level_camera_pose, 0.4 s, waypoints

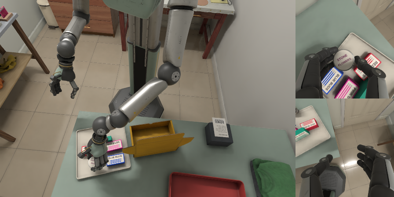R -388 755 493, -20 86 -47, -96 -9 26, 64, tips 0 -41 145, 23 40 147, 0 40 147, -23 41 147. L -209 855 177, -26 87 -42, -73 11 68, 51, tips 0 33 145, 23 -26 146, 0 -36 147, -23 -32 147. Base. Camera 942, 5 84 53, 100 -6 0
R403689373480586453404491526064t500500500i500500500m500500500r500500500 L448714294474587458427511568051t500500500i500500500m500500500r500500500 B500500500

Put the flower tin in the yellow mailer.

Rr500499500 L438679313456562435417500556036t500489498m500512498r500505500
